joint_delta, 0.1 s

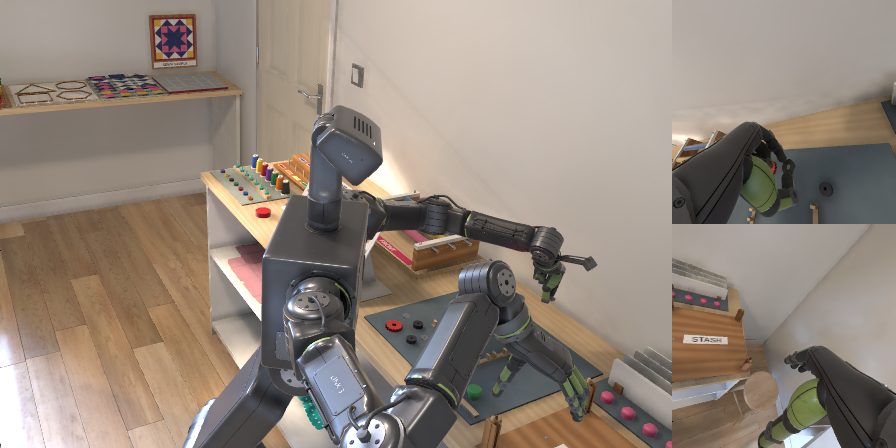R joints 96 69 -62 129 -101 98 -120, 401 -269 1171, 0 0 -100, 100 -8 0, 96, tips 15 -12 123, 21 106 124, 4 106 125, -13 107 122, -28 104 102. L joints 66 48 -65 84 37 -98 92, 569 394 960, 0 -1 -100, -42 -91 1, 9, tips 18 -27 107, 19 -57 109, 6 -45 65, -10 -42 58, -22 -41 53. Torso joints 461. Base. Camera 151 -1126 1857, -8 89 -44, 99 12 6

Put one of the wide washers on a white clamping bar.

R501499500499500501500500t500500500 L537548520526533472453491t500497498i501505497m500501499r500500500l500501500 B500500500
